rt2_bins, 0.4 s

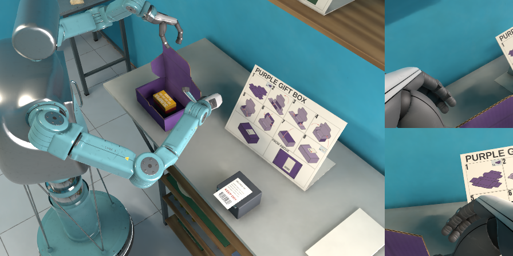R 616 -23 970, -5 76 -64, 100 6 0, 32, tips 15 23 125, 21 70 125, 4 70 126. L 549 181 1114, 10 -32 -94, -95 -30 0, 36, tips 15 -21 125, 21 -72 126, 4 -72 125. Base. Camera 221 -1121 2091, 20 64 -74, 95 -30 -1

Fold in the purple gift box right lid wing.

0 121 150 128 128 128 128 204 128 134 128 128 123 128 129 123 128 127 128 96 128 128 128 197 128 123 128 128 132 128 128 132 128 128 128 128
